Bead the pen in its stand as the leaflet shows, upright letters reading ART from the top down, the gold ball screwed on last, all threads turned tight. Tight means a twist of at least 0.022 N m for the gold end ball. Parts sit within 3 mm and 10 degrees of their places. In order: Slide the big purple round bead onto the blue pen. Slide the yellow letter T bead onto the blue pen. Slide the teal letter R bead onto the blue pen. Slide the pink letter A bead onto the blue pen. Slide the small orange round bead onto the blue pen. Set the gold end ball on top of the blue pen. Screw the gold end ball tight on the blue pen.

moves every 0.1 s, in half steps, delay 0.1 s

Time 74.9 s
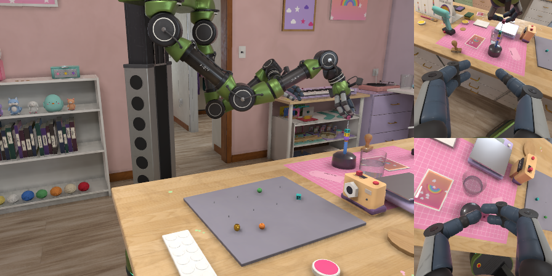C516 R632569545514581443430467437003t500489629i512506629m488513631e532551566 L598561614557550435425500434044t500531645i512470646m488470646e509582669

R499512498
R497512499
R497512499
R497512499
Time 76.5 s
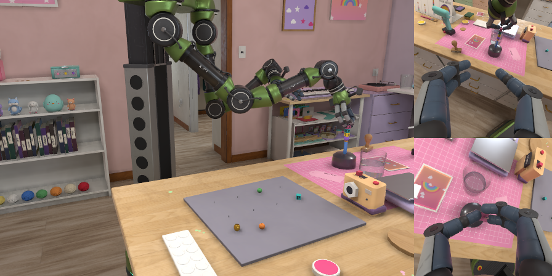C516 R632578545514581443430467437003t500489629i512506629m488513631e530553566 L598561614557550435425500434044t500531645i512470646m488470646e509582669

hold
Rt500501499m500497498
Rt500500501m500499500
R497500499t500498500i500502500m500501500
Rt500497500i500503500m500503500
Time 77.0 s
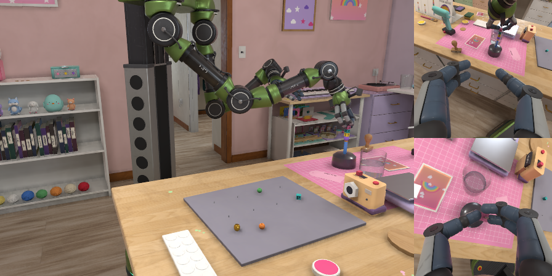C516 R632578545514581443430467437004t500489629i512506629m488514631e529554566 L598561614557550435425500434044t500531645i512470646m488470646e509582669

Rt500496499i500505500m500504499
Rt500492500i500511501m500508500
Ri500510501m500505500
Ri500508501m500502500
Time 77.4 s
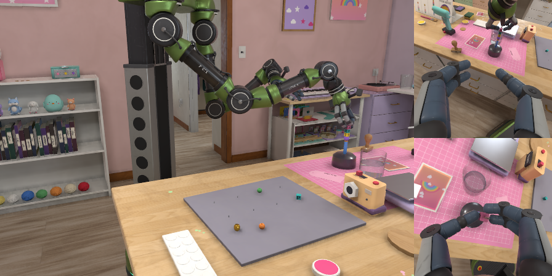C516 R632579545514581443430467437013t500484629i512511629m488518631e529554566 L598561614557550435425500434044t500531645i512470646m488470646e509582669

hold
Ri500502501
R496490505
R492472515
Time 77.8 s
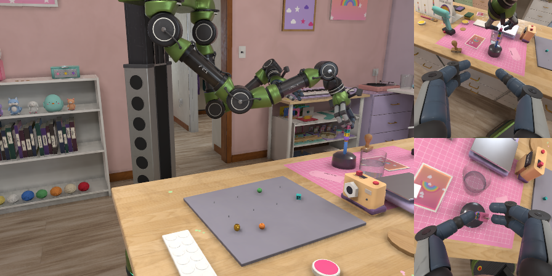C516 R632579545514581443430467437023t500479630i512518630m488520631e529554566 L598561614557550435425500434044t500531645i512470646m488470646e509582669

R477452521i500501500
R454434515
R429444485
R409474441502500499500
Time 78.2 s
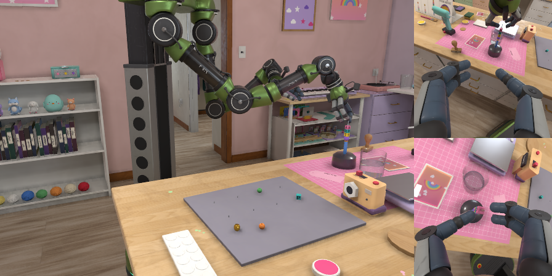C516 R629572547514581443430467437023t500479630i512519631m488520631e529554567 L598561614557550435425500434044t500531645i512470646m488470646e509582669

R396506403502500499500
R390526383501502497500
R389530377501502497500
R389532377501502497500
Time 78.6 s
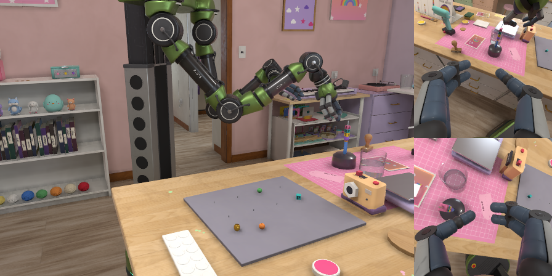C516 R613570535515581444429469436023t500479630i512520631m488520631e518564561 L598561614557550435425500434044t500531645i512470646m488470646e509582669

R390530379
R390530379501500497500
R391530381
R391532381501500497500
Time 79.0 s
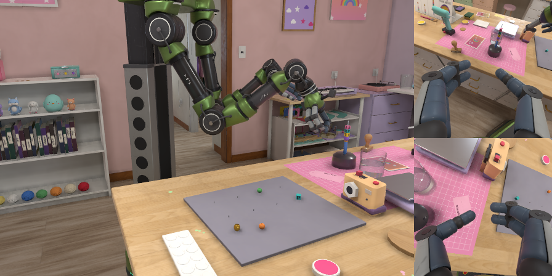C516 R595576514517581444429471436023t500479630i512520631m488520631e503572554 L598561614557550435425500434044t500531645i512470646m488470646e509582669

R391532381
R391532381501502497500
R391530381501502497500
R391532381503500496500
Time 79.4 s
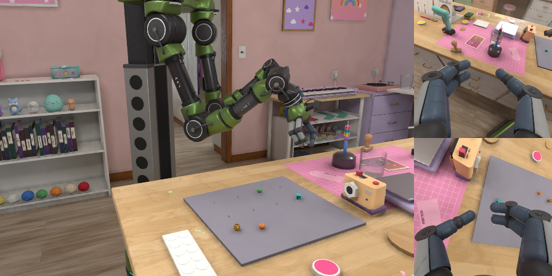C516 R577581494518581445428473436023t500479630i512520631m488520631e490577549 L598561614557550435425500434044t500531645i512470646m488470646e509582669

R393532380
R397536378501500497500
R402542375
R407546372501502497500
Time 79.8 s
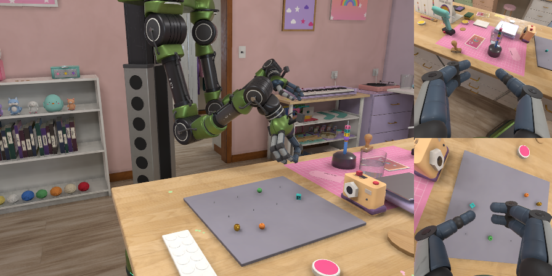C516 R559587473520582446428475435023t500479630i512520631m488520631e482578545 L598560614557550435425500434044t500531645i512470646m488470646e509582669

R414550371
R420554370
R429556375
R439554385
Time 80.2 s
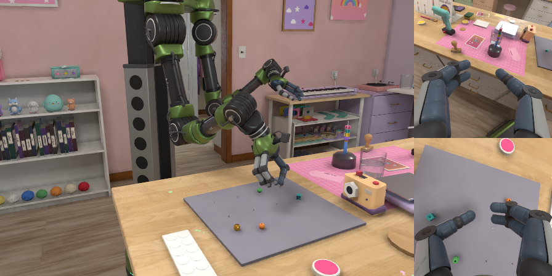C516 R545596451521582447427476435023t500479630i512520631m488520631e478577538 L598561614557550435425500434044t500531645i512470646m488470646e509582669

R451546406
R464534431
R478520457
R489508479
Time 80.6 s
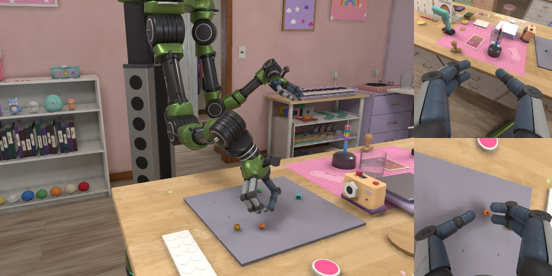C516 R536605434521582447427477436023t500479630i512520631m488520631e477574529 L598561613557550435425500434044t500531645i512470646m488470646e509582669

hold
hold
hold
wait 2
R500498504
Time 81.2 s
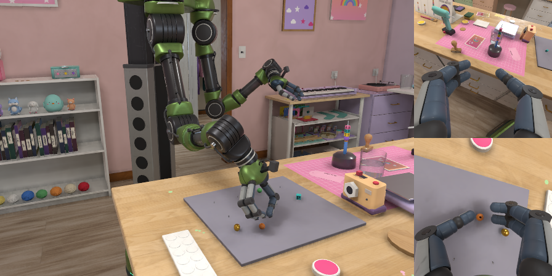C516 R535606431520582446427476436023t500479630i512520631m488520631e477573527 L598561613557550435425500434044t500531645i512470646m488470646e509582669

hold
R500496504
hold
hold
R499498503
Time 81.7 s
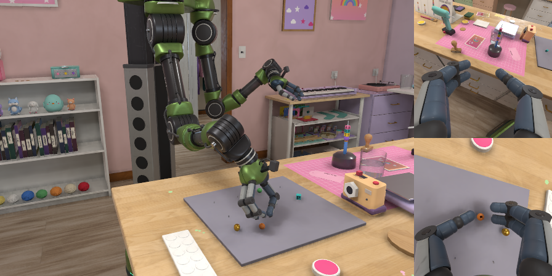C516 R535606431520582446427476436023t500479630i512520631m488520631e477573528 L598561613557550435425500434044t500531645i512470646m488470646e509582669

hold
R499500503
R499514503
R498528501
R498536501
R498534501
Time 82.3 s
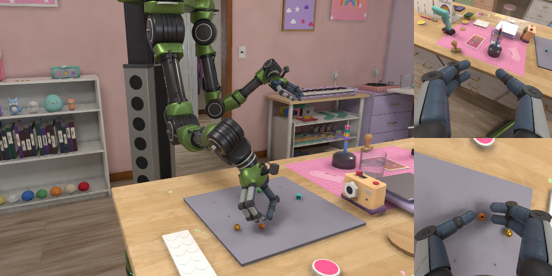C516 R535609431520582447427476436023t500479630i512520631m488520631e477573528 L598561613557550435425500434044t500531645i512470646m488470646e509582669

R497524504
hold
hold
hold
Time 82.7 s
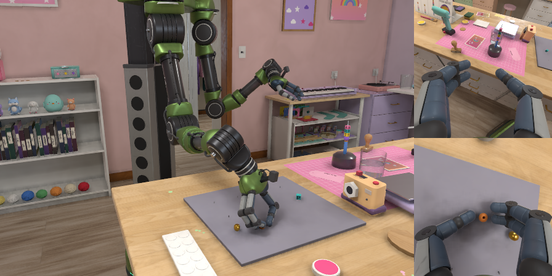C516 R535613431520582446427476436023t500479630i512520631m488520631e477574529 L598560613557550435425500434044t500531645i512470646m488470646e509582669

hold
Rt500504500i500496500m500495500
Rt500505500i500495500
Rt500505500i500495500m500495500
Rt500505500i500495500m500495500
Rt500505500i500495500m500495500
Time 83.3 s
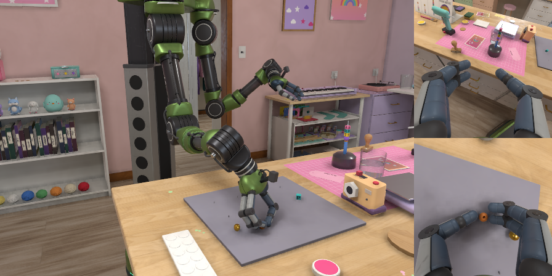C516 R535613431520582447427476436015t500484629i512515631m488516631e477574529 L598561613557550435425500434044t500531645i512470646m488470646e509582669

Rt500505500i500495500m500495500
Rt500501500i500495500m500499500
Rt500499500i500495500m500500499
Ri500495500
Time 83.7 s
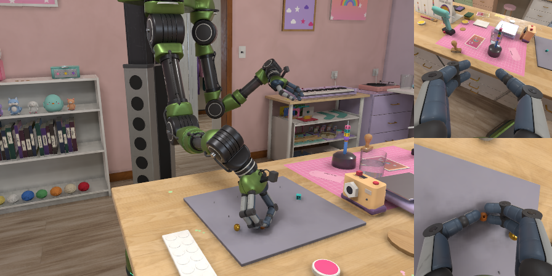C516 R535613431520582446427476436006t500488630i512510631m488513632e477574529 L598560613557550435425500434044t500531645i512470646m488470646e509582669

Rt500502499i500500499m500498499
Rt500505498i500500499m500496499
Rt500506497i500499498m500495498
hold
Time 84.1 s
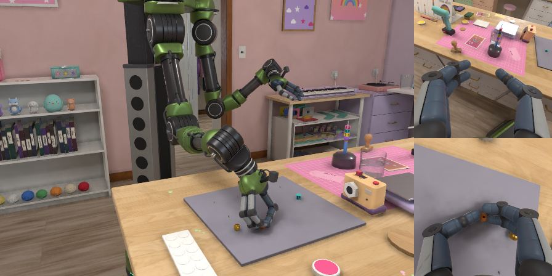C516 R535613431520582446427476436005t500488630i512507630m488513631e477574529 L598561613557550435425500434044t500531645i512470646m488470646e509582669

Ri500498499m500495498
R498494501m500494497
R501476502
R504452507
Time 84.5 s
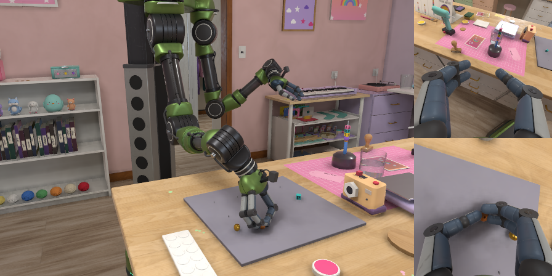C516 R535613431520582446427476436002t500490628i512505629m488513631e477574529 L598561613557550435425500434044t500531645i512470646m488470646e509582669

R522428529
R541416558
R566422590498500501500
R584434614499498503500
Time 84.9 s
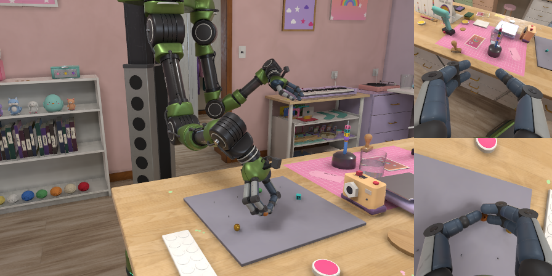C516 R538603435520582446427476436002t500489628i512505629m488512631e478574530 L598560613557550435425500434044t500531645i512470646m488470646e509582669

R594444627
R597448632
R599450631498500501500
R597450632
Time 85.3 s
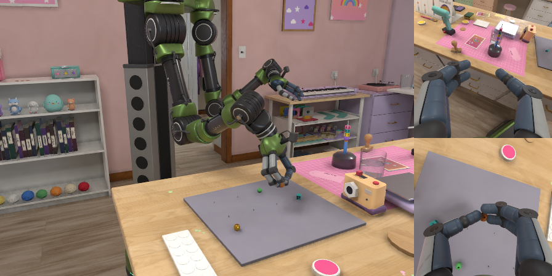C516 R553593455520582446428475435002t500490628i512505629m488512631e482576538 L598561614557550435425500434044t500531645i512470646m488470646e509582669

R597450632
R597450632501500502500
R599450631
R599450631
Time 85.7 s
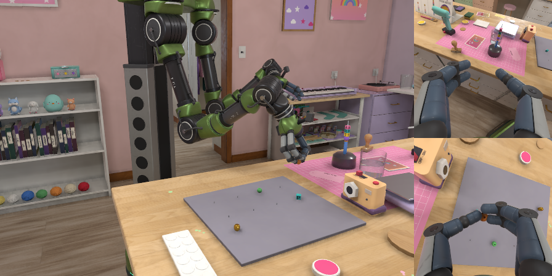C516 R570585477519582445428473436002t500490628i512505629m488512631e488576544 L598561614557550435425500434044t500531645i512470646m488470646e509582669

R599450631
R597450632498500501500
R597454632
R598458634
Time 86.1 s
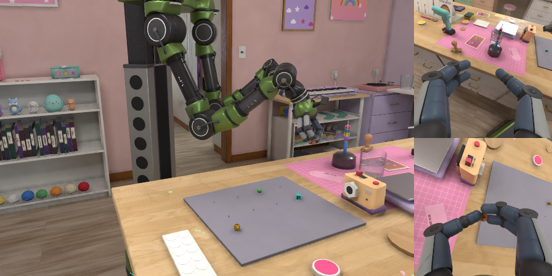C516 R587577499518582445428473436002t500490628i512505629m488512631e499573549 L598561614557550435425500434044t500531645i512470646m488470646e509582669

R600464633501498502500
R601468635
R601474635
R599482636498500501500
